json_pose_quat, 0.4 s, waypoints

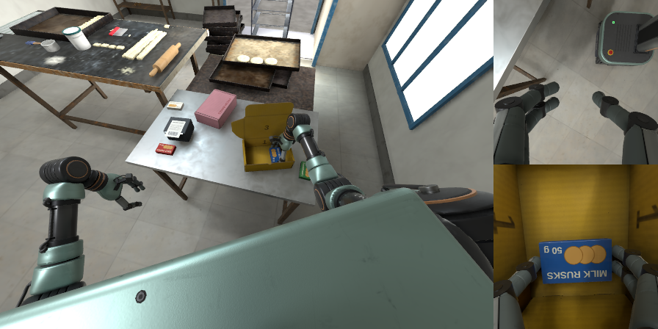R 534 -300 23, 4 22 -97, 98 -19 0, 93, tips 0 -55 146, 12 55 147, -12 55 147. L 440 320 131, 0 -23 -97, -100 0 0, 44, tips 0 31 146, 12 -30 147, -12 -30 147. Base. Camera 118 -18 736, 49 -14 -86, -28 -96 0
{"right": {"position": [0.534, -0.300, 0.023], "rotation": [0.071, -0.765, -0.634, -0.087], "gripper": 0.093, "thumb": [0.000, -0.055, 0.146], "index": [0.012, 0.055, 0.147], "middle": [-0.012, 0.055, 0.147]}, "left": {"position": [0.440, 0.320, 0.131], "rotation": [0.081, 0.701, -0.704, 0.080], "gripper": 0.044, "thumb": [0.000, 0.031, 0.146], "index": [0.012, -0.030, 0.147], "middle": [-0.012, -0.030, 0.147]}, "base": [0.000, 0.000, 0.000]}

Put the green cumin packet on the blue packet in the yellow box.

{"right": {"gripper": 0.101, "thumb": [0.000, -0.058, 0.146], "index": [0.012, 0.058, 0.147], "middle": [-0.012, 0.058, 0.147]}, "left": {"position": [0.440, 0.320, 0.132], "gripper": 0.045, "thumb": [0.000, 0.032, 0.146]}}
